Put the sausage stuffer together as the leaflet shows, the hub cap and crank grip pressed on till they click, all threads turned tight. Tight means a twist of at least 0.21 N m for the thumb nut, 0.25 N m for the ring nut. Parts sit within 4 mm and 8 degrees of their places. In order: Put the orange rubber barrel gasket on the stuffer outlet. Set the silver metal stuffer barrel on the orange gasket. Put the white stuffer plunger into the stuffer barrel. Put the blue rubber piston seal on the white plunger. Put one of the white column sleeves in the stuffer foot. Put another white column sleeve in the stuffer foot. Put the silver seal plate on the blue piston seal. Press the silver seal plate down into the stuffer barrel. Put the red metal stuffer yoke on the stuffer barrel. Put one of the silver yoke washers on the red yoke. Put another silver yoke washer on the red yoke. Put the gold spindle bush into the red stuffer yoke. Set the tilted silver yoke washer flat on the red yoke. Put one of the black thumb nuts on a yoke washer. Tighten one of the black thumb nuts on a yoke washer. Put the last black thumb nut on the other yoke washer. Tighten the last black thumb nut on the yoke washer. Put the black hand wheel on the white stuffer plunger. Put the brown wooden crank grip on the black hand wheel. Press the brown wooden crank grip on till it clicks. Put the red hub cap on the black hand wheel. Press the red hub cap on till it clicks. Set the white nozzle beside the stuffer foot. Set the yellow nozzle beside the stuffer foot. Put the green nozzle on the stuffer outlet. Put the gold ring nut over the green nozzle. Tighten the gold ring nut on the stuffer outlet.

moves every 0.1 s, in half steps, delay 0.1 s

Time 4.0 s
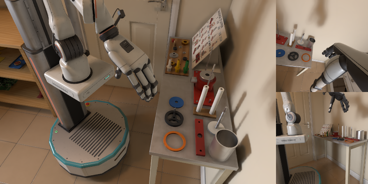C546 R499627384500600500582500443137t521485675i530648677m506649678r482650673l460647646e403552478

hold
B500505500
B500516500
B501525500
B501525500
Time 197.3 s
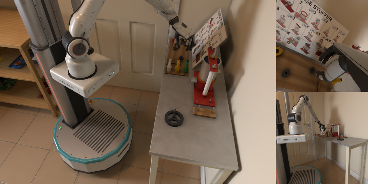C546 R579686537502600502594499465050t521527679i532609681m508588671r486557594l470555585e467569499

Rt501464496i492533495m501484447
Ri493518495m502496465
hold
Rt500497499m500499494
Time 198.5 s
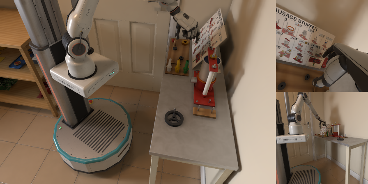C546 R583662530513599511586494449067t521507677i522628678m509562606r486557594l470555585e458561491

R523422445515528484500t500510500i500488500
R522430443515530484500t500509500i500488500
R522440443515530484500t500509500i500488500
R520452442514528483500t500509500i500488500
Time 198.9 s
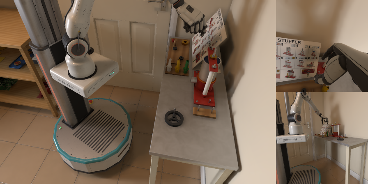C546 R589646518528594518571492430046t521520677i522611678m509562606r486557594l470555585e453558486

R520462439514530483500t500509500i500488500
R521476438515530484500t500510500i500495500
R522488433515530484500t500510500i500495500
R523502429515530481500t500504499i500493499m500500499r500500499
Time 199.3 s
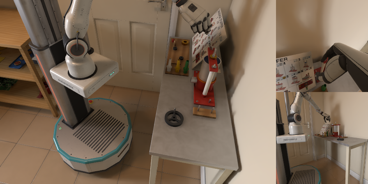C546 R595638505544587521554494416028t521532677i522600678m509562606r486557594l470555585e452557484

R524516425515530481500t501517496i502478495m500500496r500501497l500501497
R524528430514528483500t500504499i500496499m500499500r500501500l501500500
R521536438513524487500t501514497i501490497m500500498r500500498l500500498
R513530457507518491500t499493502i498511503m500500502r500500502l500499502
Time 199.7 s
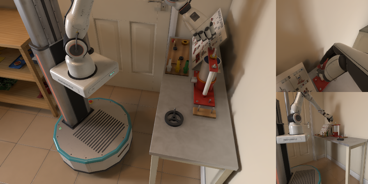C546 R602642490558579520534499406010t522543675i523587676m509561604r486557593l470556584e456559482

R502514481l500500501
R497502498500502497500
Rm500500501
hold
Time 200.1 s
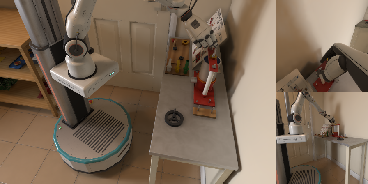C546 R603645486562576519529500404020t521538677i522595678m509562605r486557594l470556584e458559482

hold
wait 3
R498508499
R498518499
R498522499
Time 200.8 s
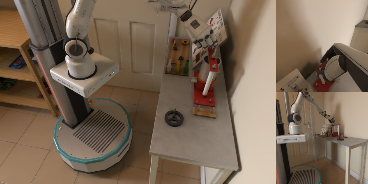C546 R603647486562576519529500404021t521537677i522596678m509562606r486557594l470556584e459560482

R497520500
R497520500
R497520500
R498512499
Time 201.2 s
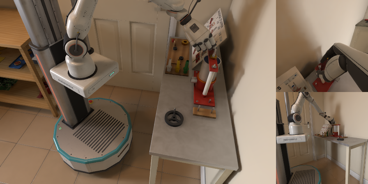C546 R604652486562576519529500404021t521537677i522596678m509562606r486557594l470556584e460561483

hold
hold
Rt500504500i499496500
Rt501506500i500494500
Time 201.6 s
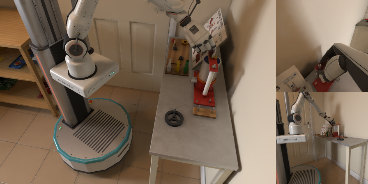C546 R604653486562576518529500404019t521538677i522595678m509562606r486557594l470556584e461561483

Rt500506500i500494500
Rt500505500i500493500
Rt500504500i501493500
Rt500499500i501493500
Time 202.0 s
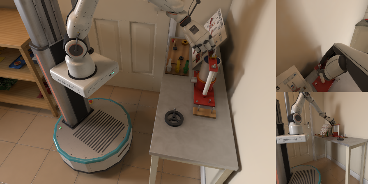C546 R604653486562576518529500404009t522544677i522587679m509562606r486557594l470556584e461561483

Ri501493500
Rt500504499i500496499
Rt500510498i500495498m500500497r500500497l501500498
Rt501514497i501492497m500499495r500500496l501501496
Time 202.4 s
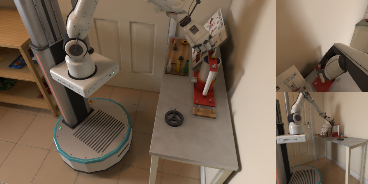C546 R604653486562576518529500404008t521544677i523583679m509562605r486557593l470556584e461561483

Ri501491497r500500496
Rm500500495r500500496l501501496
Rt501511497m500500495r500500496l501501497
Rm500500496r500501496l500501497
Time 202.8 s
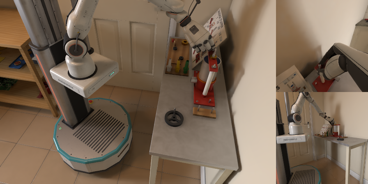C546 R604653486562576518529500404006t522545677i522584679m509562598r486557587l470557579e461561483

Rt501510497m500500496r500501496l500501497
R497496500m500500496r500501496l500501497
R497484500m500500496r500501496l500501497
R498468499t501509498i501492497m500500496r499501496l500501497
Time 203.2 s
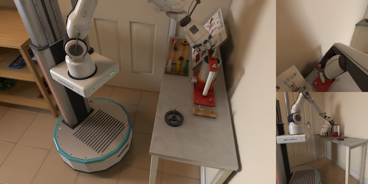C546 R604652486562576518529500404006t522545676i522584679m509562593r486559582l469559575e460561483

R497460498t501506499i501495498m500501497r499502498
R497462498t500505499i500496499m500501500r499501500l501500500
R498476499m500501502r500500502l501499502
Rt500505499i501495499m500500503r500500503l501499503
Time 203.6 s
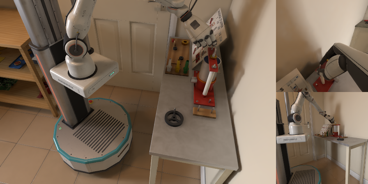C546 R603645486562576519529500404008t521545677i522585679m509563592r486559582l469559574e458559482

hold
R497498500500500500500
R497498500
hold
R498496499499498502500
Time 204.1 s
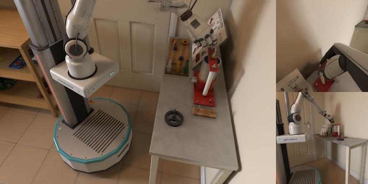C546 R603645486562576519528500404007t521545677i523585679m509562594r486560584l469558576e458559482

R502492501487492510500
R508488503475484521500
R511490506468478528500t501505499m500500501
R511494506462476532500l501499501
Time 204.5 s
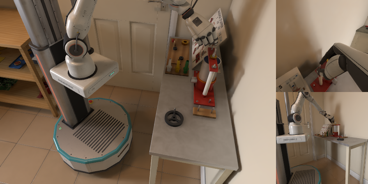C546 R604644486552585513537492407007t521545677i523585679m509562594r486560584l469558576e461561483

R508496506462474532500i501494498l501499500
R508496509461474533500t501507498i501492497m500500499r500500499l500500499
R508498506461474533500t501508498m500501497r500501498l500501498
R508498509462474532500t501509498i501492498r500501497l500501497
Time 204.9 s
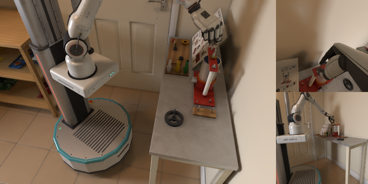C546 R605644487531595497555480419007t522545677i523584678m509562594r486559584l469558576e466564486

R507500508462474532500t501510497i501491497m500501497r500501497
R507500508461474533500t501511497i501490497l500501498
R507502508462474532500t501510497m500500498
R507504508462474532500r499501499
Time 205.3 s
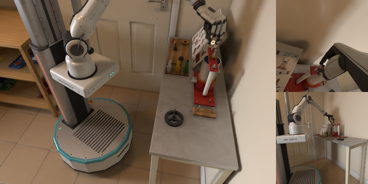C546 R606645487507595470577475441007t522545676i522584678m510564590r486560580l469559573e477573491

R504504508462474532500
R504506508462474532500
R504508508462474532500
R502512507462474532500
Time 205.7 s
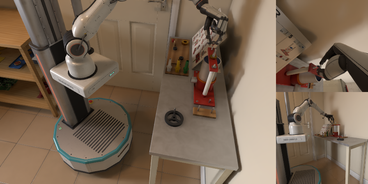C546 R607646488494582444592483464007t522545676i522584678m510564590r485561580l468560572e483581496

R501520508466476527500
R501524506473482522500
R499516502484490513500
R497504500495496503500t500507498i501493498
